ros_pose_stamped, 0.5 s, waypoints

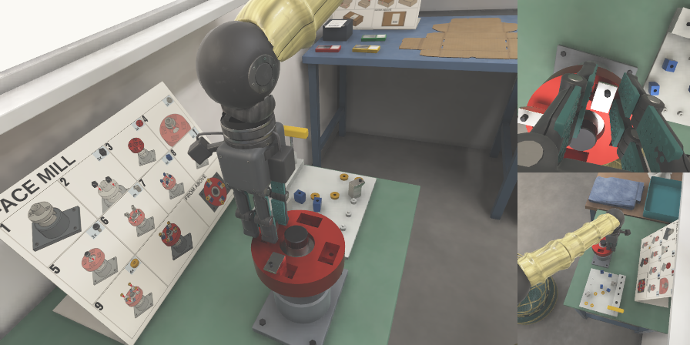R 792 116 169, 0 0 -100, -20 -98 0, 26. Base. Camera 658 434 522, 30 -73 -61, -95 -28 -14
pose: {position: {x: 0.7918, y: 0.1158, z: 0.1693}, orientation: {x: 0.995, y: -0.100, z: 0.001, w: 0.001}}
gripper: {position: 0.0257}
base: {forward: 0.0000, left: 0.0000, turn_left: 0.000}

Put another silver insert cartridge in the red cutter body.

pose: {position: {x: 0.7765, y: 0.0852, z: 0.2255}, orientation: {x: 0.999, y: -0.046, z: 0.001, w: 0.001}}
